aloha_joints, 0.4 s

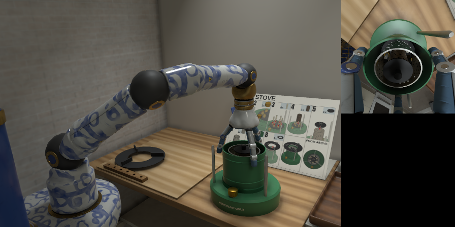R joints -93 -55 -111 73 -50 84 61, 396 -432 164, 0 1 -100, 10 -99 -1, 142, tips 0 -81 147, 69 40 147, -68 40 147. Torso joints 533. Base. Camera -467 -661 559, 84 48 -27, 48 -88 -7
[-1.618, -0.955, -1.930, 1.275, -0.870, 1.462, 1.065, 1.00, 0.000, -0.081, 0.147, 0.069, 0.040, 0.147, -0.068, 0.040, 0.147, 0.533, 0.000, 0.000, 0.000]

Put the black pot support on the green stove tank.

[-1.626, -0.915, -1.905, 1.235, -0.840, 1.525, 1.055, 1.00, 0.000, -0.082, 0.147, 0.071, 0.041, 0.147, -0.071, 0.041, 0.147, 0.533, 0.000, 0.000, 0.000]
